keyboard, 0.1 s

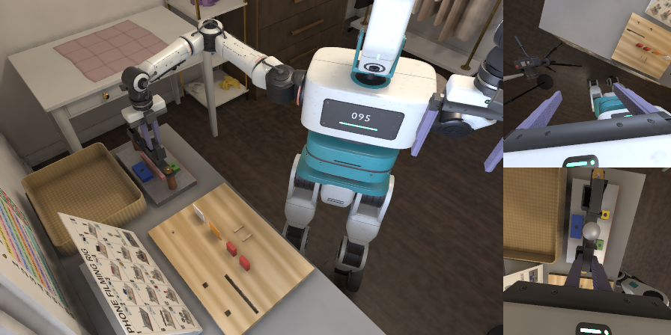R -345 850 875, -1 100 -1, 77 1 64, 21. L 398 516 490, 0 100 0, -95 0 32, 128. Base. Camera 1052, -1 75 67, 100 1 0

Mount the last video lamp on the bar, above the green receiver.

R> f2 x5
